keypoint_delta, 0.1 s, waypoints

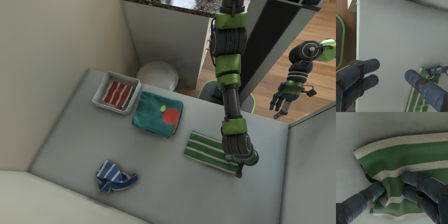R 251 813 96, -5 100 1, -94 -5 35, 22, tips 0 -19 145, 12 20 147, -12 20 147. L 415 704 276, -12 91 -41, -26 -42 -87, 33, tips 0 25 146, 12 -24 147, -12 -25 147. Base. Camera 831, -5 93 37, 100 5 0

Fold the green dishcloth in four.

R499504501476500510517502495t500517492i500485494m500484494 L500499499t500500500i500501500m500500500 B500500500
